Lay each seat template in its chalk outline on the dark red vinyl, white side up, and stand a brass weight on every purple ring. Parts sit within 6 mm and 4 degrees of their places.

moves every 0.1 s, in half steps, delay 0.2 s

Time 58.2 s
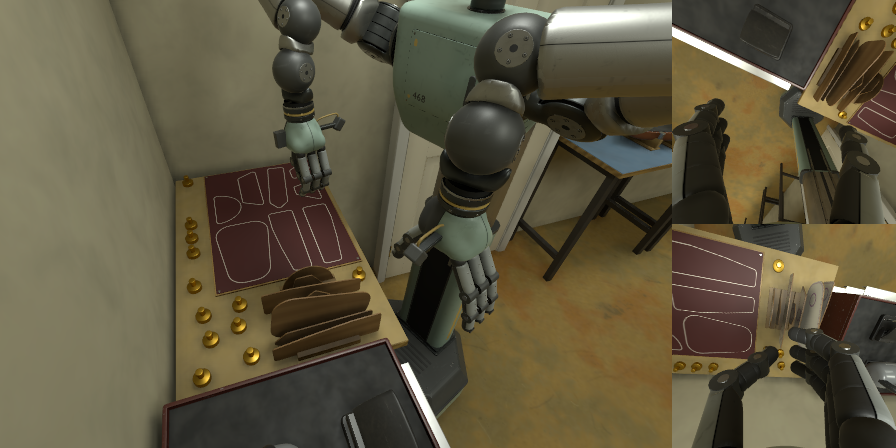C543 R487624408511598484550481416012t500484645i523514646m500514646r477514646e452526484 L545606331500600500437500578126t500576645i523426647m500426647r477426647e616520317

R496624504475520488500e474612547 L571556461e561556490
R494622503477518490500e484604540 L565564464e554552495
R494624501479516492500e491604531 L559572466500500498500
R494624501484512496500e496598518 L549580471e518532500
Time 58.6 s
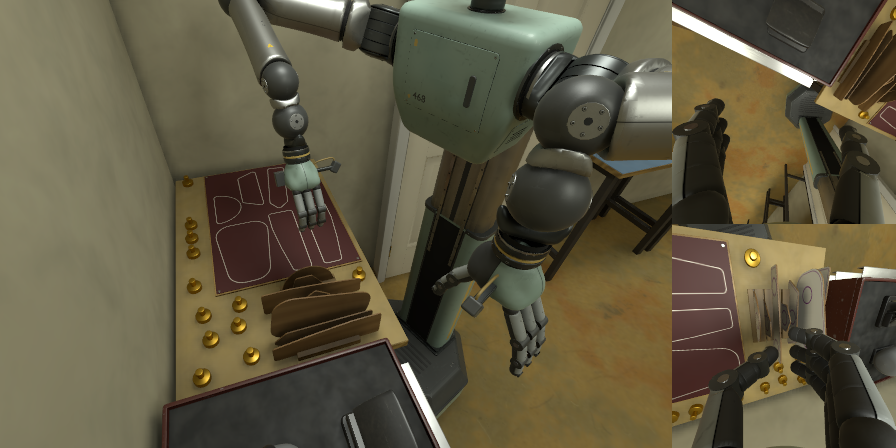C543 R486651409515593465535462414012t500484645i523514646m500514646r477514646e446549493 L560619322500600500437500578126t500576645i523426647m500426647r477426647e632533315

R494620501490508499500e501600512 L540584478e526548496
R494600501494504501500e505590508 L527574487e517560490
R498576500e509574507 L516560496e507550491
R498556500 L506532499e497524494
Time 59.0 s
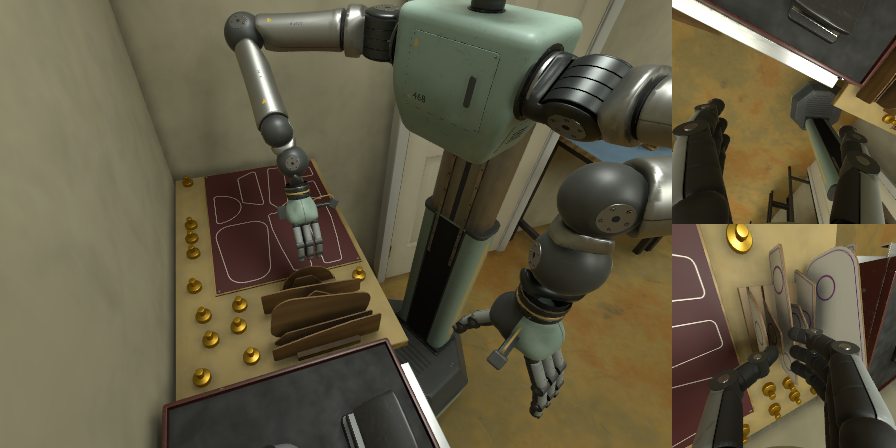C543 R485677409515589458529455415012t500484645i523514646m500514646r477514646e446570496 L568636317501600501437500578126t500576645i523426647m500426647r477426647e638545314

R500548502 Le496506498
R500526502
hold
hold
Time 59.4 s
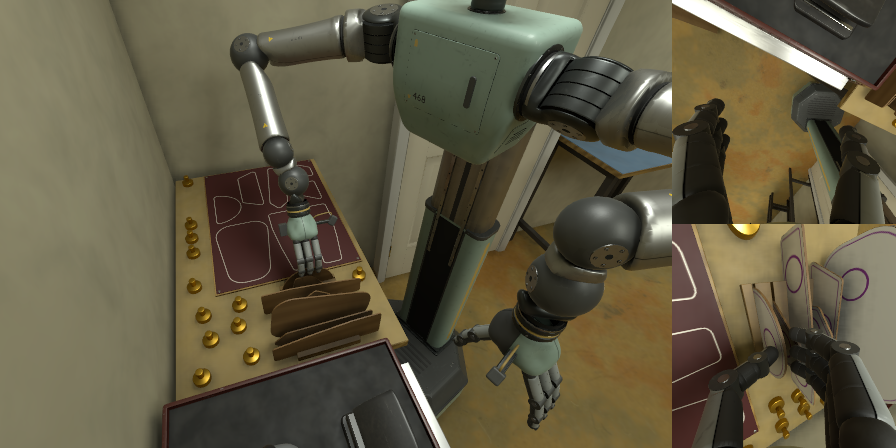C543 R485687409515589457529455416012t500484645i523514646m500514646r477514646e447578496 L569641316501600500437500578126t500576645i523426647m500426647r477426647e639548314

hold
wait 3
L502496504
hold
L500498504
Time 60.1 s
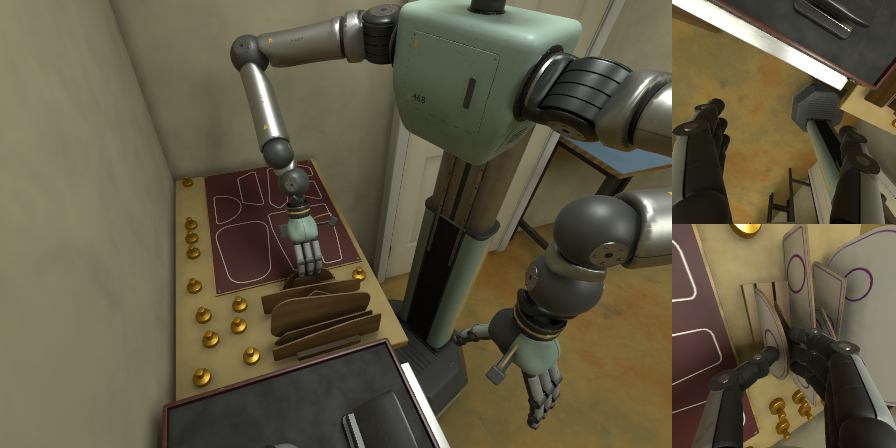C543 R485687409515589457529455416012t500484645i523514646m500514646r477514646e447578496 L569640316501600500437500578126t500576645i523426647m500426647r477426647e639548314

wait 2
Rt500503500i500497500m500497500r500497500
Rt500504500i500496500m500496500r500496500
R502498504t500504500i500496500m500496500r500496500
Rt500504500i500496500m500496500r500496500
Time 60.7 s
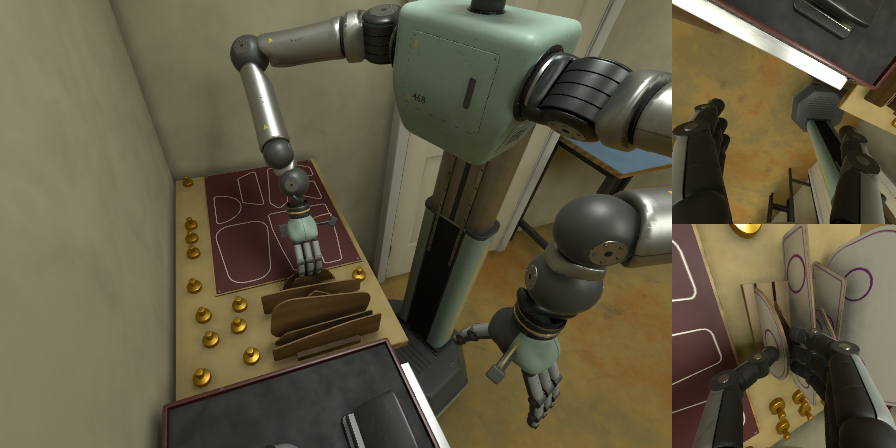C543 R485687408515589457529455416010t500485645i523513646m500513646r477513646e447578496 L569640317501600500437500578126t500576645i523426647m500426647r477426647e638548314

R500498502t500504500i500496500m500496500r500496500
Rt500499500i500496500m500496500r500496500
Rt500501500i500500499m500499500r500499500
Rt500506498i500499499m500498499r500498499
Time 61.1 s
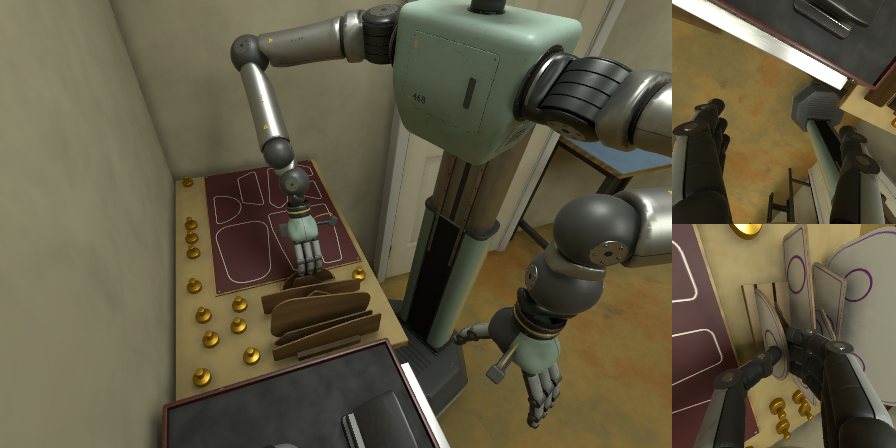C543 R485686409515589457529455416003t500488645i523508647m500508647r477508647e447578496 L569640317501600500437500578126t500576645i523426647m500426647r477426647e639548314

Rt500511495i500497498m500497498r500497498
Rt500513494i500494498m500495497r500494497
R502482502m500494497
R502452502i500494498
R484436522500498500500
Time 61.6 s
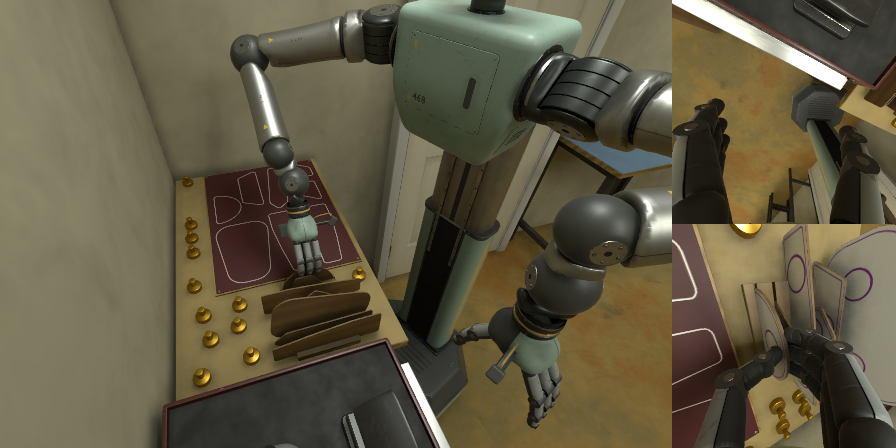C543 R485685409515589457529455416000t500490644i523508646m500508646r477508646e447577496 L569640317501600500437500578126t500576645i523426647m500426647r477426647e638548314

R455440557504494502500e506448568
R432456583511482505500e511444573
R419470594517466508500
R413484597523456512500e512472543
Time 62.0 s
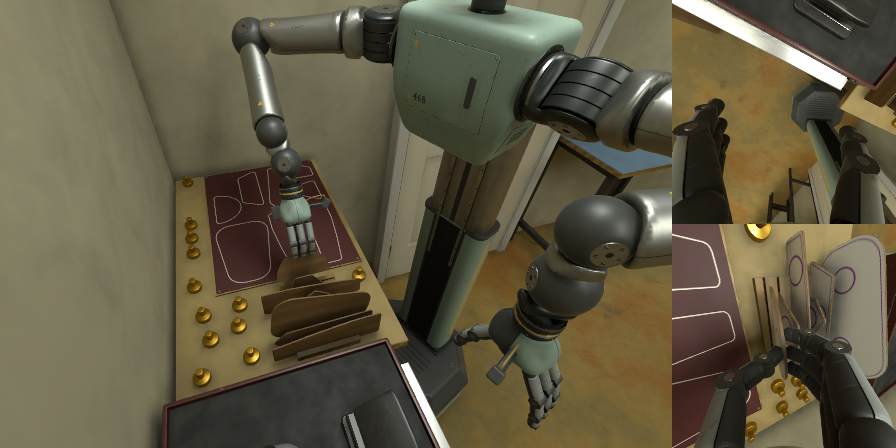C543 R476673419516591461535458416000t500491644i523508646m500508646r477508646e448567509 L569640317501600500437500578126t500576645i523426647m500426647r477426647e638547314

R413490597526448516500e508478523
R417494596526444522500
R417498594527442526500e503488506 Le496500498
R417502598525440530500
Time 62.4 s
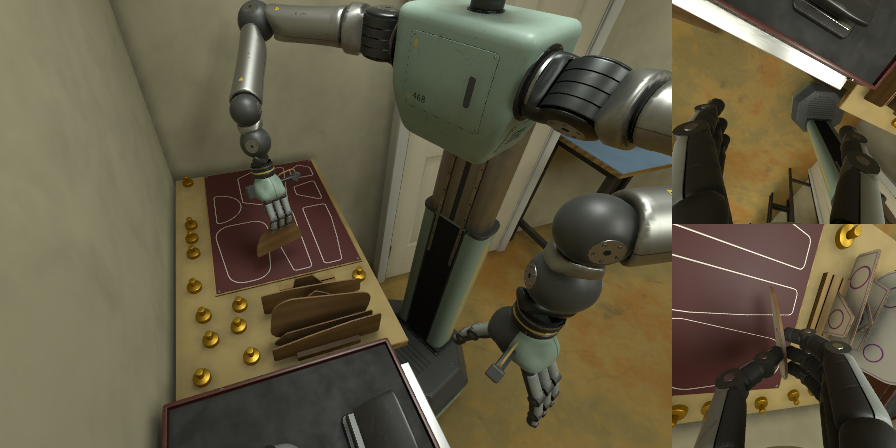C543 R458670440515597483567477429000t500491644i523508646m500508646r477508646e450561516 L569640317501600500437500578126t500576645i523426647m500426647r477426647e638547314

R419506600521438532500
R417508600517438535500e520508542 Le496500498
R417512602514436537500
R419518600510438537500
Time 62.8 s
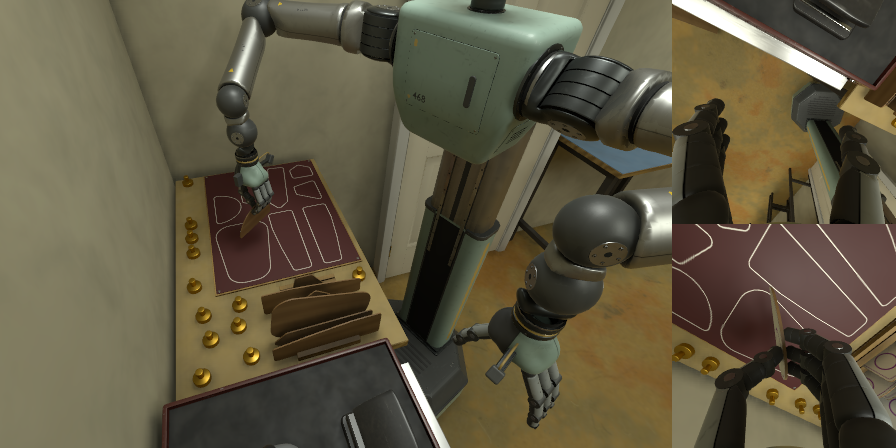C543 R440671461497600501594503465000t500491644i523507646m500508646r477508646e454561523 L569640317501600500437500578126t500576645i523426647m500426647r477426647e639548314

R423522596504440538500
R425530596499442536500
R425540598497446534500
R432550587497456530500
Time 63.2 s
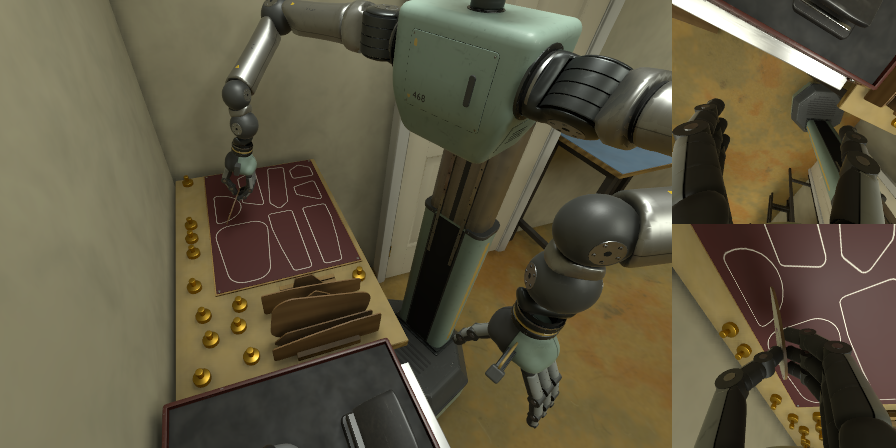C543 R422676482472596497596528509000t500491644i523507646m500508646r477508646e466564542 L569640317501600500437500578126t500576645i523426647m500426647r477426647e639548314

R450560563498474520500
R475558535499488510500
R499548514
R513532509
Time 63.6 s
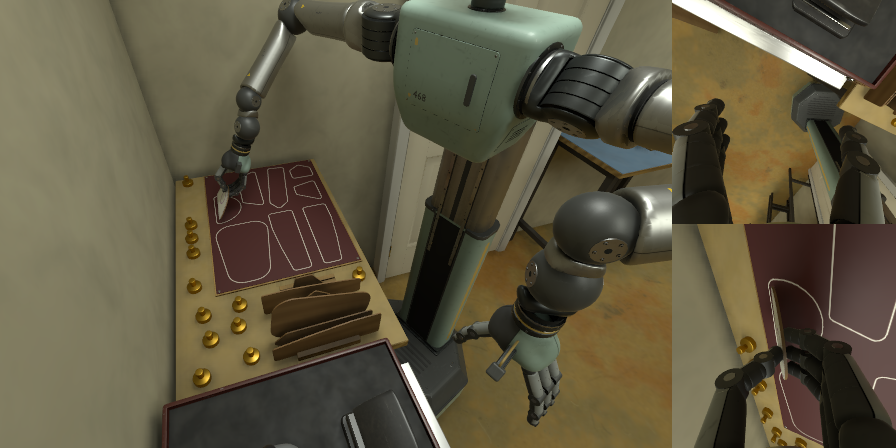C543 R411688496460591488586541529000t500491644i523507646m500508646r477508646e471566547 L569640317501600500437500578126t500576645i523426647m500426647r477426647e638548314

R513514505
R506502503
hold
hold
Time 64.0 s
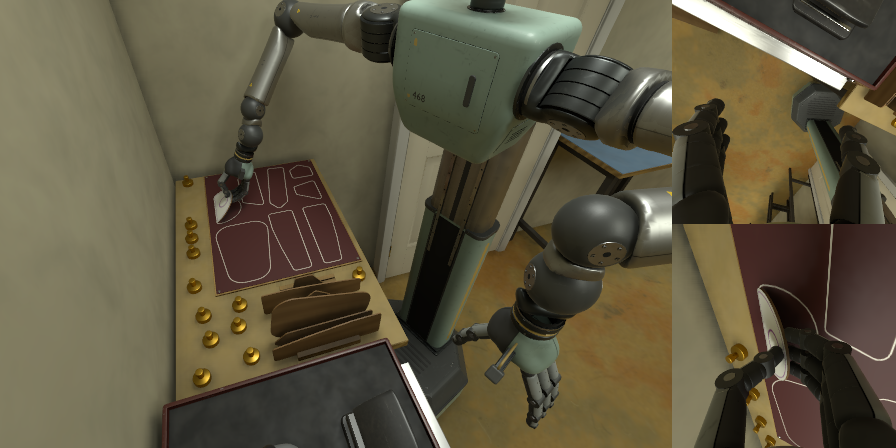C543 R413693497460591488586542529000t500491644i523508646m500508646r477508646e470567546 L569640317501600500437500578126t500576645i523426647m500426647r477426647e638548314

hold
hold
R502500498
Rt500509496i500494497r500493497
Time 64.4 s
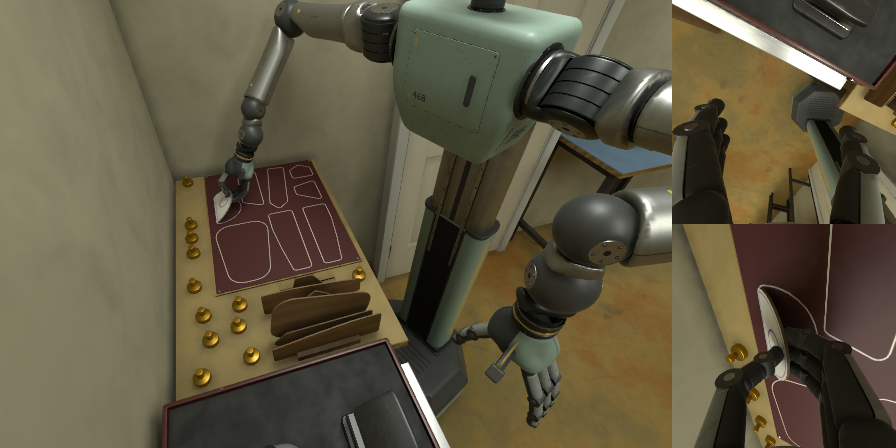C543 R413693497460591488586542529000t500491644i523508646m500508646r477508646e470567546 L569640317501600500437500578126t500576645i523426647m500426647r477426647e638548314

hold
hold
hold
hold
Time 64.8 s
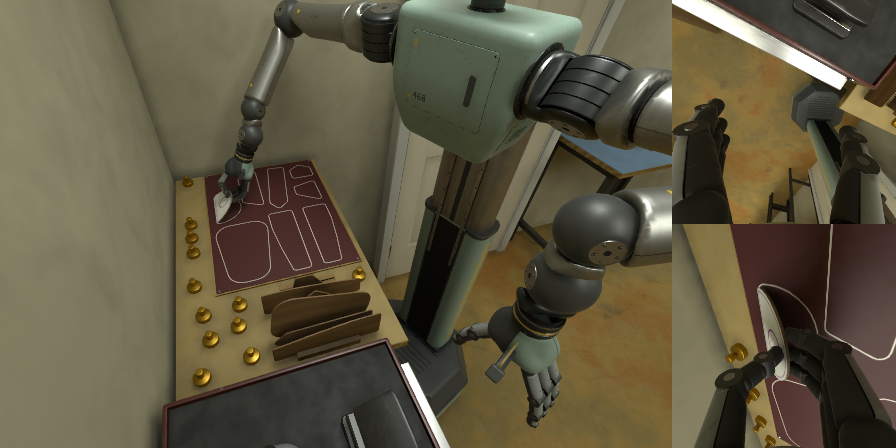C543 R413693497460591488586542529000t500491644i523508646m500508646r477508646e469567545 L569640317501600500437500578126t500576645i523426647m500426647r477426647e638548314

hold
hold
hold
hold
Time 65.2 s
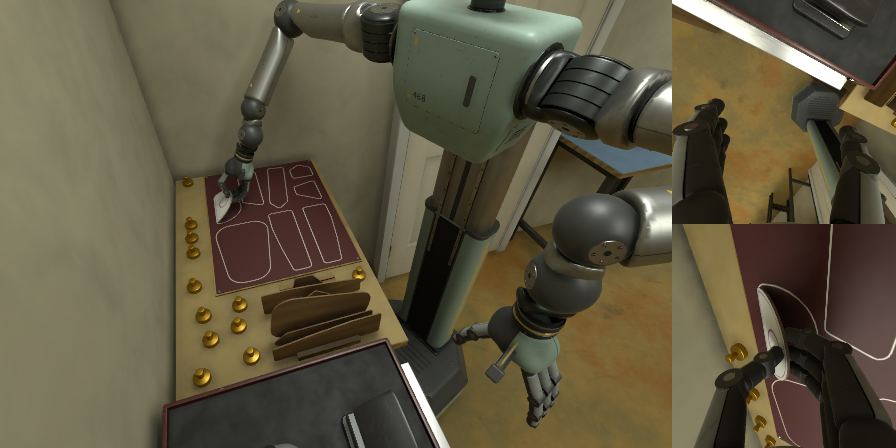C543 R413693497460591488586542529000t500491644i523508646m500508646r477508646e469567545 L569640317501600500437500578126t500576645i523426647m500426647r477426647e638548314

hold
hold
R507504505500498498500t500504498i500497499m500497499r500497499
R513510509t500499500i500499500m500499500r500499500
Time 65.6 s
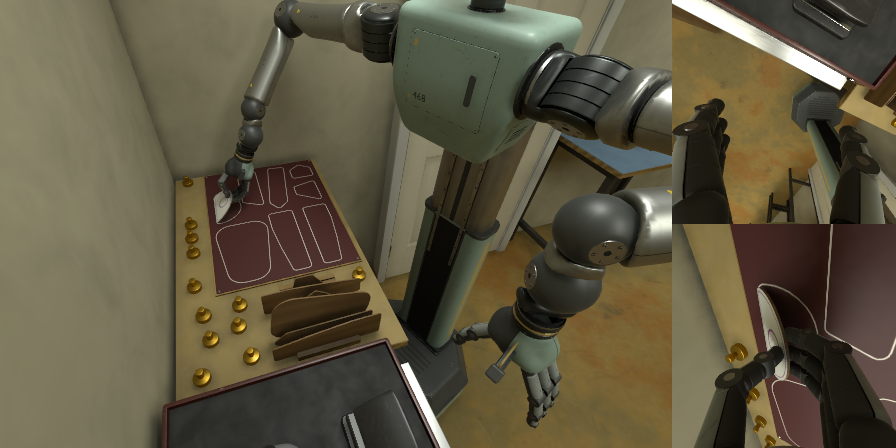C543 R413693497460591488586542529000t500491644i523508646m500508646r477508646e469567545 L569640317501600500437500578126t500576645i523426647m500426647r477426647e638548314

R515514509502496500500i500501500m500501500r500501500
R513514507500496500500
R509514505t500499500i500501499m500501499r500501499
R506514503i500501499m500501499r500501499
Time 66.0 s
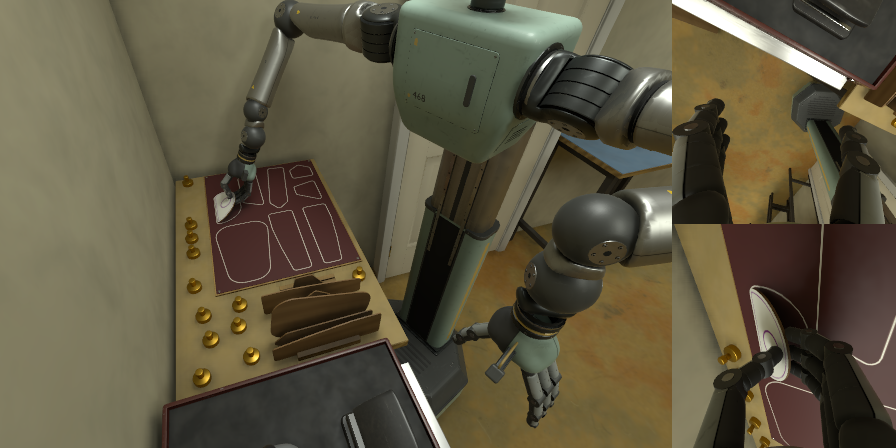C543 R415696498461591487585541532003t500490644i523510647m500510647r477510647e469568545 L569640317501600500437500578126t500576645i523426647m500426647r477426647e638548314

R502512502t500494500i500505499m500504499r500504499
R500510500t500490501i500508500m500508500r500508500e495508492
R498504498t500488501i500508500m500508500r500508500e498508496
R496498498t500493501i500504500m500504500r500504500e498504496
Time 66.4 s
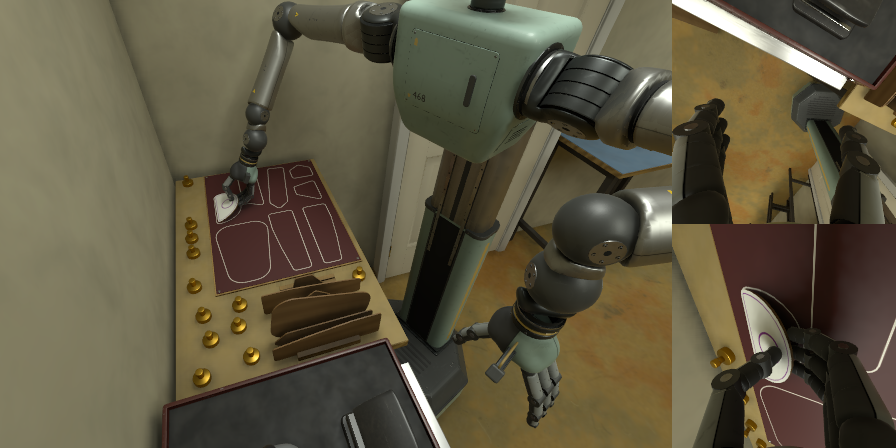C543 R415699498461591487585541532012t500485644i523515646m500515646r477515646e468569544 L569640317501600500437500578126t500576645i523426647m500426647r477426647e638548314

R496494498t500498500i500501500m500501500e500504498
Rt500501500r500499500e498502498
R506498501
R510496503
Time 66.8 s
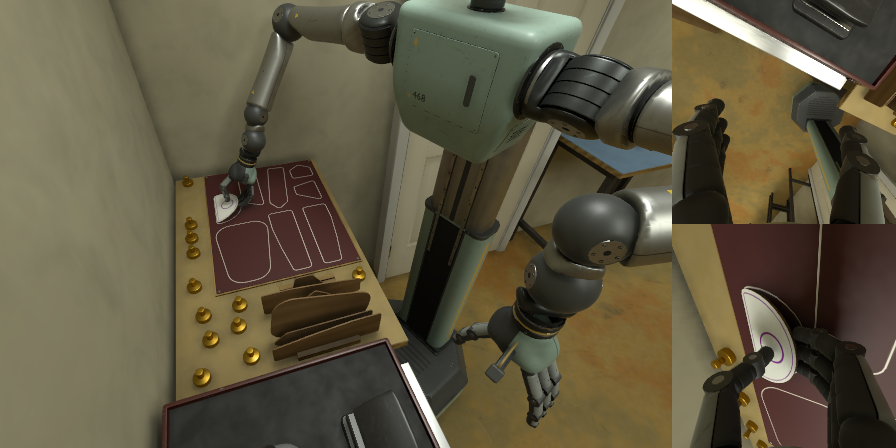C543 R415699498461591487585541532022t500479645i523519646m500519646r477519646e468570544 L569640317501600500437500578126t500576645i523426647m500426647r477426647e638548314

R517498506
R521496508
R519488506
R515478505
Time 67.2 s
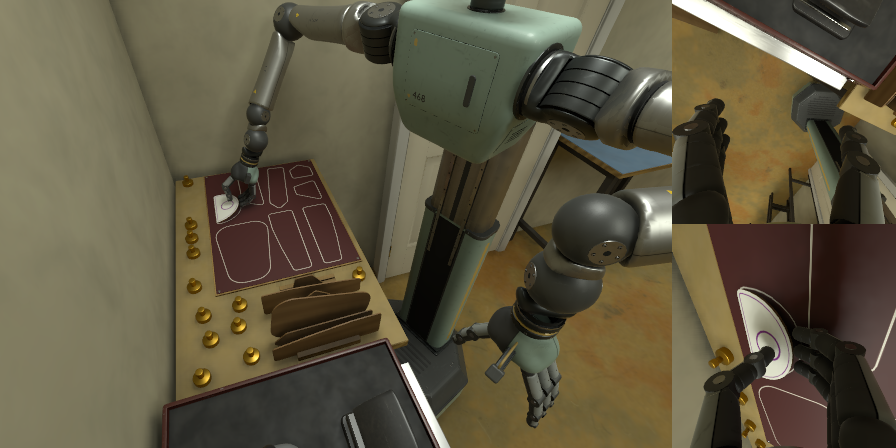C543 R417698499461591487585541532021t500480644i523519646m500519646r477518646e470569545 L569640317501600500437500578126t500576645i523426647m500426647r477426647e638548314

R510466503
R506462503
R504472502
hold
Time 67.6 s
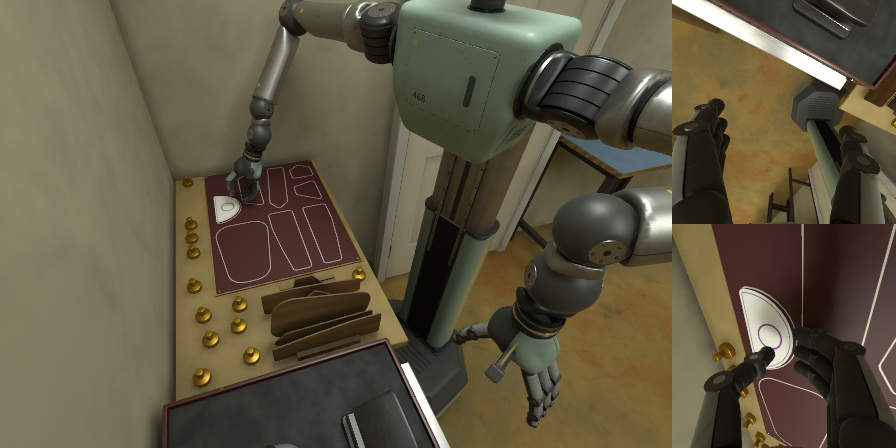C543 R420692500461591487585541532021t500480644i523519646m500519646r477518646e474566550 L569640317501600500437500578126t500576645i523426647m500426647r477426647e638548314

hold
hold
hold
hold
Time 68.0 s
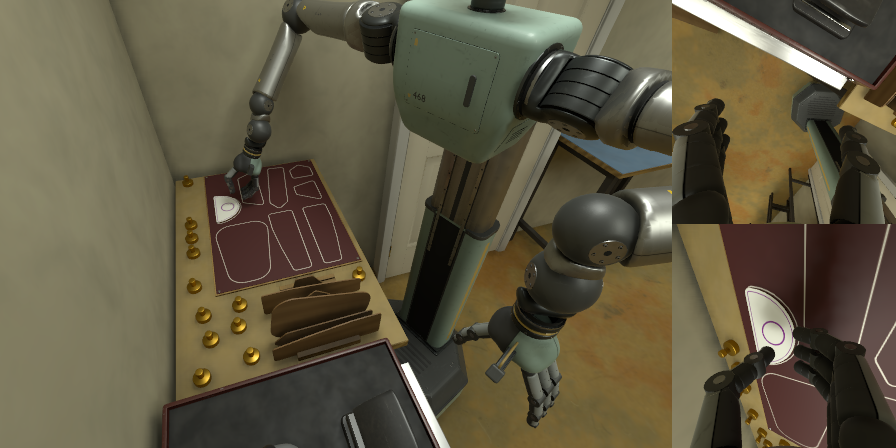C543 R420691500461591487585541532021t500480644i523519646m500519646r477518646e475566551 L569640317501600500437500578126t500576645i523426647m500426647r477426647e638548314

R504494498t500499500i500501500m500501500
R513476485502508496500t500503500i500497500m500497500r500497500
R523458466503520490500t500504500i500496500m500496500r500496500
R540452434504536480500
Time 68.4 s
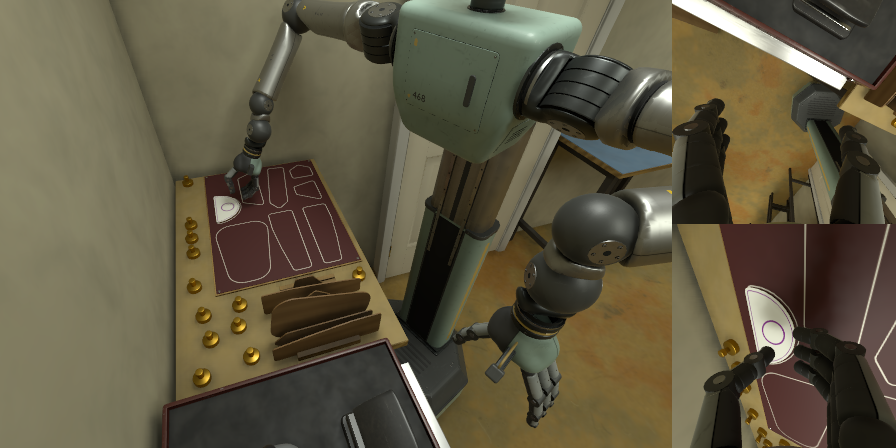C543 R421689499462592488587540530021t500480644i523519646m500519646r477518646e475566551 L569640317501600500437500578126t500576645i523426647m500426647r477426647e638548314

R558454408505548471500t500501500i500501500m500501500r500499500
R562462396503556468500t500505499i500498500m500498500r500498500
R564472395501558466500t500501500r500499500
R569480397497558466500t500503499i500498500r500498500e432506402
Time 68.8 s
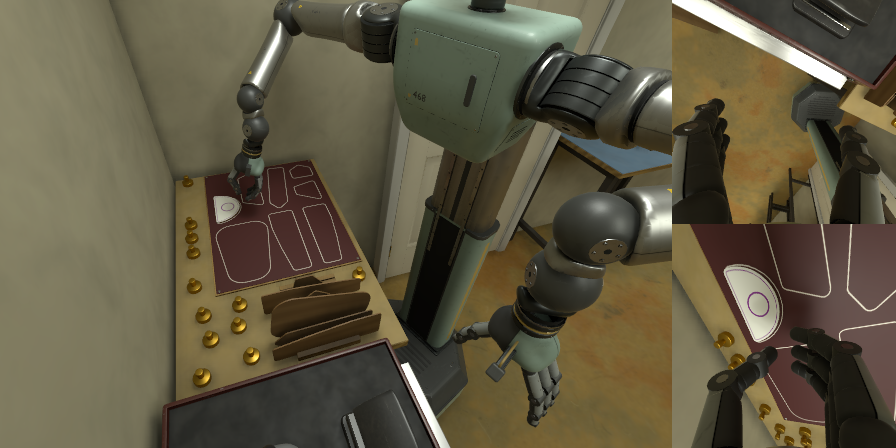C543 R431680481477597500597523500015t500484644i523516646m500516646r477515646e465567540 L569640317501600500437500578126t500576645i523426647m500426647r477426647e638548314

R571482397495558468500t500499500m500500501r500500501
R569486399491556469500t500501500m500499500r500499500
R571490397487556469500t500499501r500501500
R569494399483554471500m500499500
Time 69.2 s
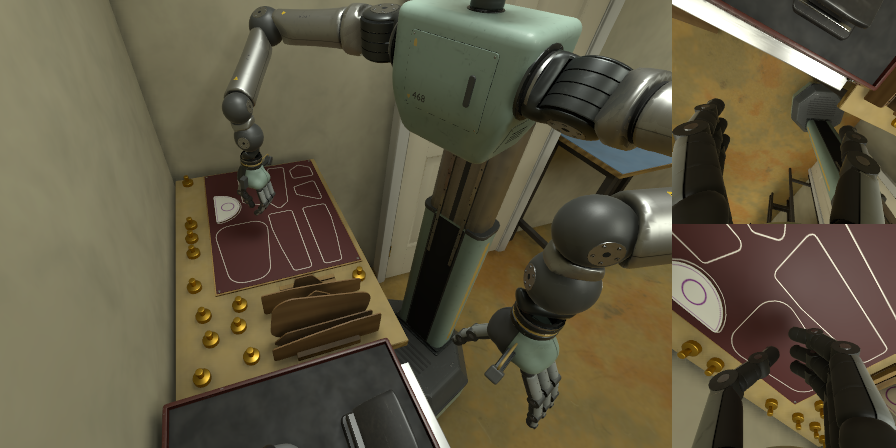C543 R446677458501600500591500458012t500485644i523514646m500515647r477514647e453569522 L569640317501600500437500578126t500576645i523426647m500426647r477426647e638548314

R569496399480554476500
R569498399478552478500e493522473
R571500399478550480500e493522473
R571502399476548484500e495528472
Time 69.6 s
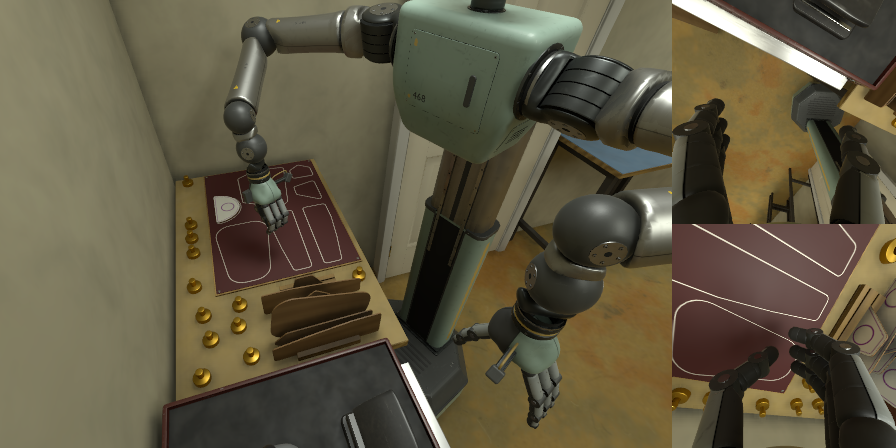C543 R461676435516597483565477427012t500484645i523514646m500514647r477514647e451573514 L569640317501600500437500578126t500576645i523426647m500426647r477426647e639548314

R571506401477546486500
R569510401479538490500
R564516408483528494500
R548528431490516497500
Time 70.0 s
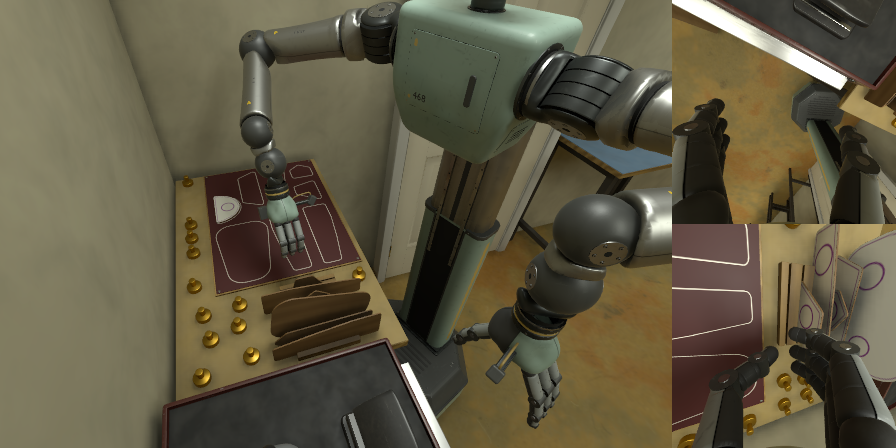C543 R476678412516592464536460416012t500484645i523514646m500514647r477514647e450581506 L569640317501600500437500578126t500576645i523426647m500426647r477426647e639548314

R528540461
R513546485498502500500e504526476
R504542500e505518487
R498524504
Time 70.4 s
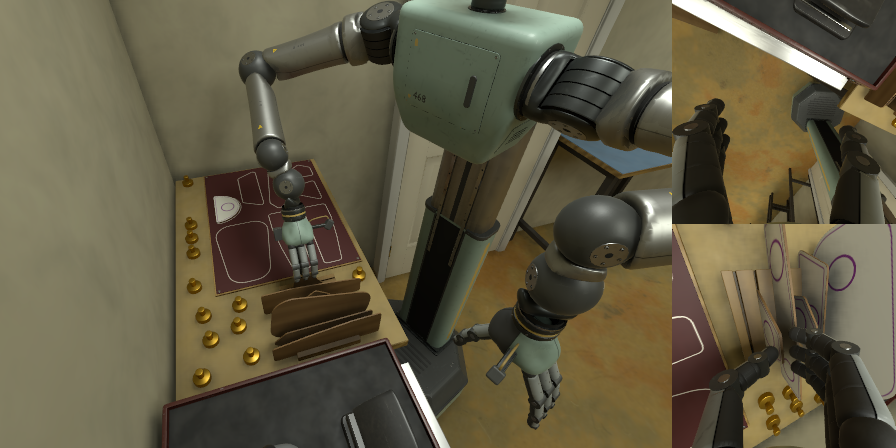C543 R483686401515590459529456415012t500484645i523514646m500514647r477514647e450589497 L569641316501600500437500578126t500576645i523426647m500426647r477426647e639548314

R498508504
hold
hold
hold
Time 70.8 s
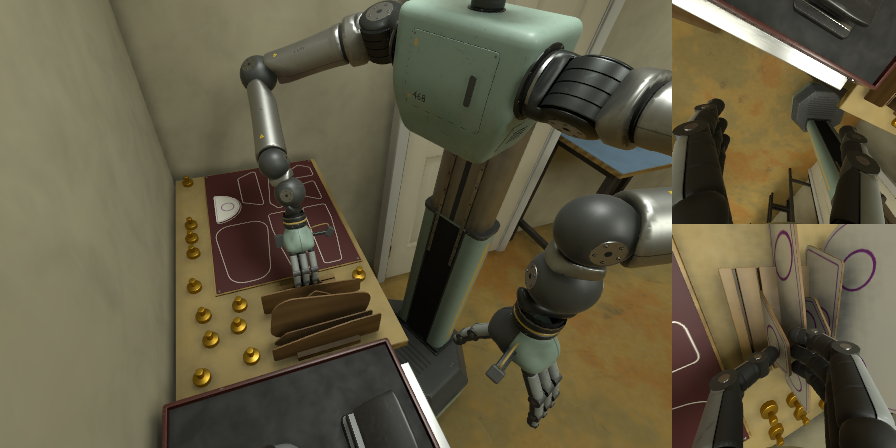C543 R483689402514590458529456415012t500484645i523514646m500514647r477514647e451591497 L569640317501600500437500578126t500576645i523426647m500426647r477426647e639548314

hold
R502498504
hold
R500498504
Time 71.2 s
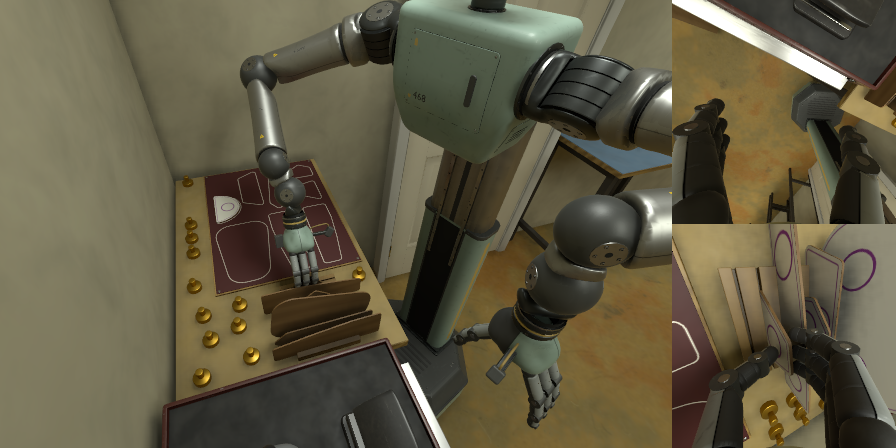C543 R483689402514590458529456415012t500484645i523514646m500514647r477514647e451591497 L569640317501600500437500578126t500576645i523426647m500426647r477426647e639548314

hold
hold
hold
hold
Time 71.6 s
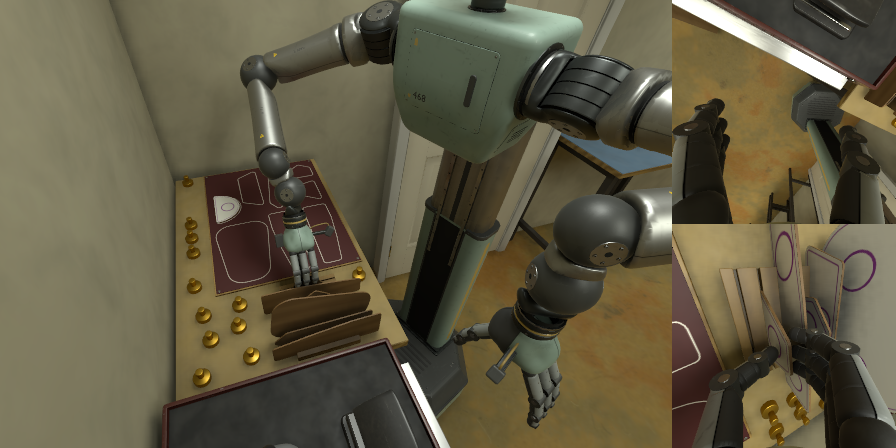C543 R483689402514590458529456415012t500484645i523514646m500514647r477514647e451591497 L569640317501600500437500578126t500576645i523426647m500426647r477426647e639548314

Ri500501500
Rt500504500i500497500m500496500r500496500
Rt500505500i500496500m500495500r500495500
Rt500505500m500495500r500495500
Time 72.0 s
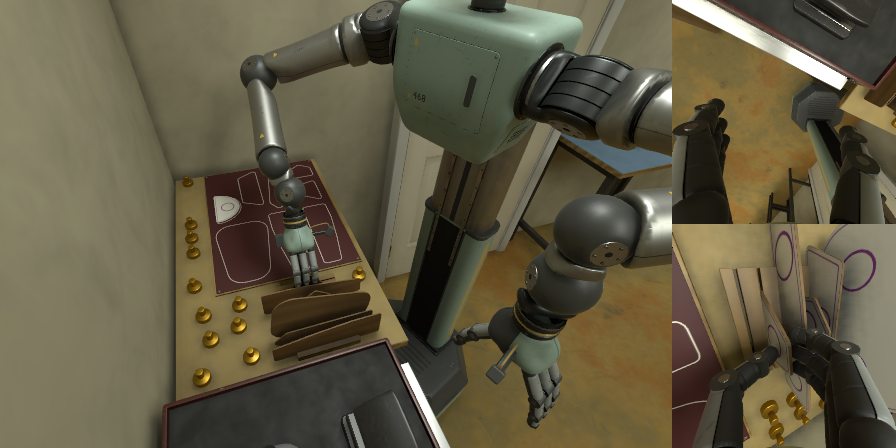C543 R483689402514590458529456415010t500485645i523514646m500513647r477514647e451591497 L569640317501600500437500578126t500576645i523426647m500426647r477426647e639548314

Rt500505500i500496500m500495500r500495500
Rt500505500i500496500m500494500r500495500
Rt500499500i500496501m500499500r500497500
Rt500499499i500498500m500500499r500500499
Rt500507497i500499499m500495498r500496498
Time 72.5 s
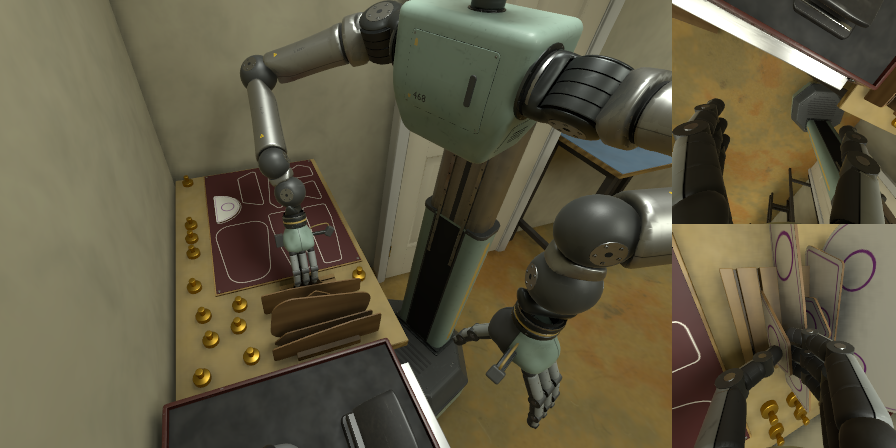C543 R483689402514590458529456415001t500489646i523509647m500508648r477508647e451591497 L569640317501600500437500578126t500576645i523426647m500426647r477426647e639548314

Rt500512495i500497498m500493497r500494498
Rt500515494i500496498m500492497r500493498
R502480502i500495498r500493497
R502452502m500492497
R499438528500502500500r500492497
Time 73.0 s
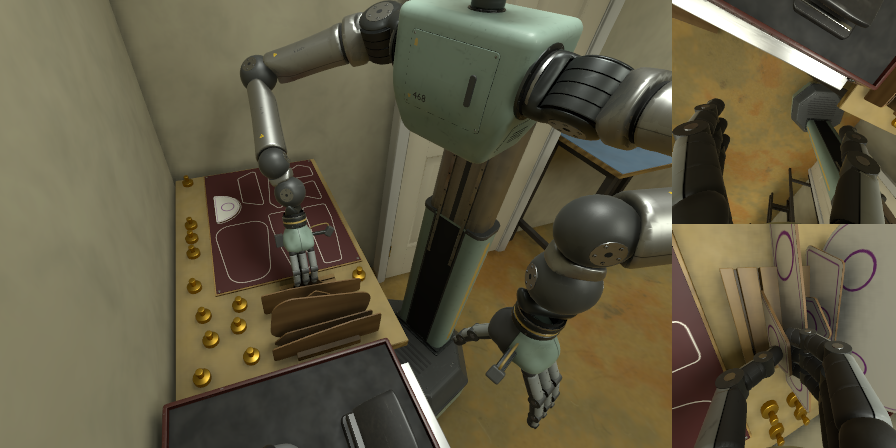C543 R483689402514590459529456415000t500491645i523508646m500508647r477508647e451590497 L569640317501600500437500578126t500576645i523426647m500426647r477426647e638548314

R497442571502504502500i500494497r500494497
R494456603508514501500
R493470617514528503500
R494482623520538504500e517464571
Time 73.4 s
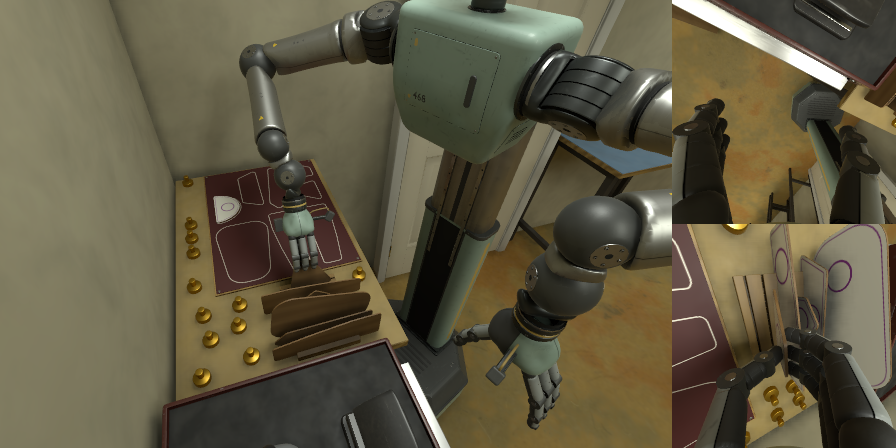C543 R482677411512590459527457414000t500491645i523508646m500507647r477507646e451582510 L569641316501600501437500578126t500576645i523426647m500426647r477426647e639548314

R495490621526542502500
R493494619528546499500
R491496621530550499500
R492498623532554495500
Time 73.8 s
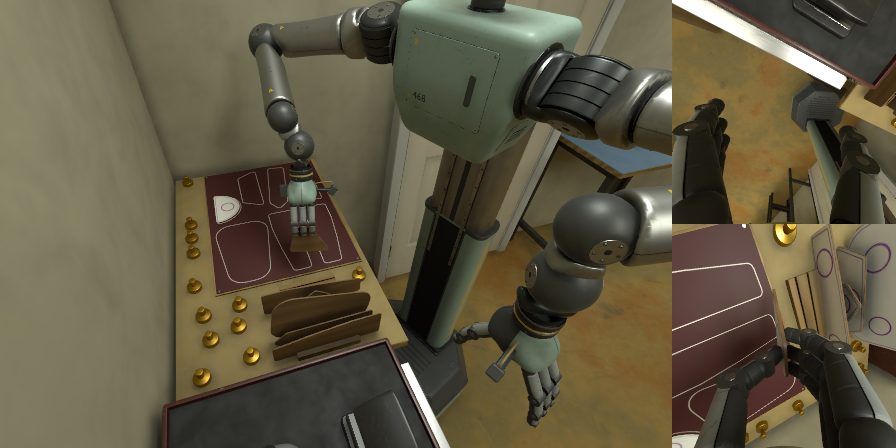C543 R481673438501596472501472404000t500491645i523508646m500507647r477507646e456576525 L569640317501600500437500578126t500576645i523426647m500426647r477426647e638548314

R492502623533554491500
R490506624533556489500
R489508622531556487500
R490510624529556483500
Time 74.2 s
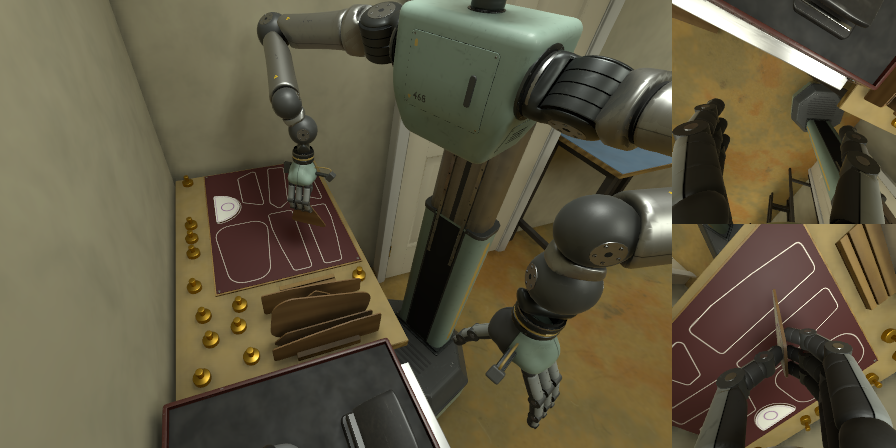C543 R479673465499600496462495407000t500491645i523508646m500507647r477507646e461571534 L569640317501600500437500578126t500576645i523426647m500426647r477426647e638548314

R490514624526556479500
R488518624524556476500 L502498502
R487522622522554474500
R487530620518550476500
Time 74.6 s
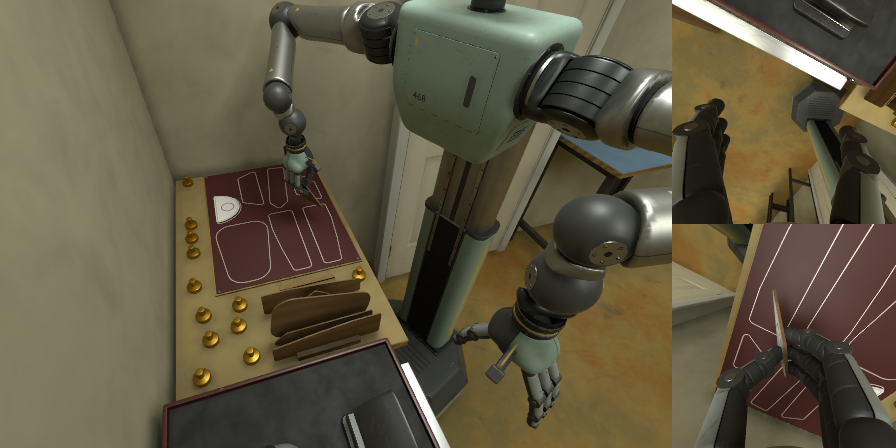C543 R477675492514598514429520433000t500491645i523508646m500507647r477507646e470566546 L569640317501600500437500578126t500576645i523426647m500426647r477426647e638548314

R489540616514546477500
R493550595508534481500
R494558563505518491500
R493554533502508498500
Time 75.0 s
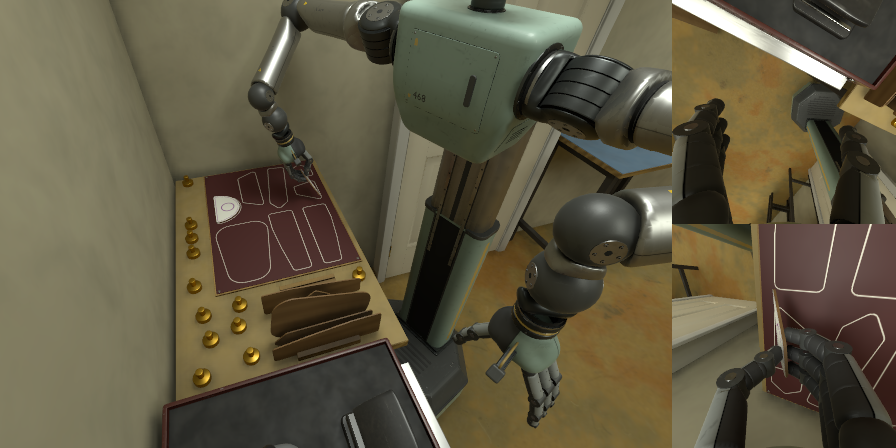C543 R475682518538591515415541466000t500491645i523508646m500507647r477507646e474565550 L569640317501600500437500578126t500576645i523426647m500426647r477426647e638548314

R489540509
R492524497
R498510498
hold
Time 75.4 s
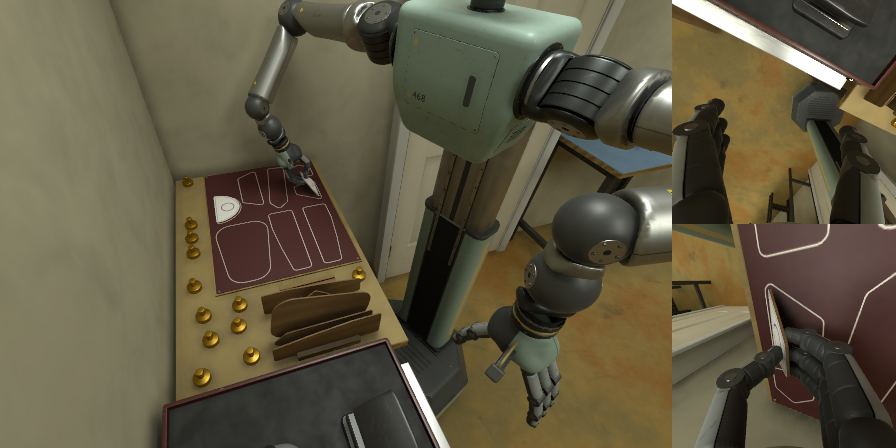C543 R472693523541590514414543472000t500491644i523508646m500507647r477508646e471568547 L569640317501600500437500578126t500576645i523426647m500426647r477426647e638548314

R504500502
Rt500511495
R500504498t500505498i500497499m500496498r500497499
R493508493502498502500t500499500i500499500m500500501r500501500
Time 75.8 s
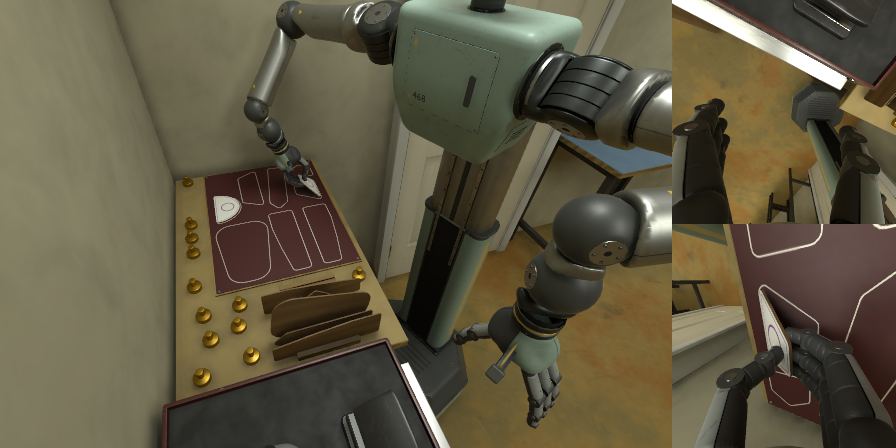C543 R473693523541590514414543471000t500492644i523509646m500508647r477508647e471569547 L569640317501600500437500578126t500576645i523426647m500426647r477426647e638548314

R491512489502496502500i500501500m500501500
R491514489500492500500t500499500
R495514492t500499500i500501499m500500499r500500499
R498512496t500498500i500501499m500501499r500500499e489504487
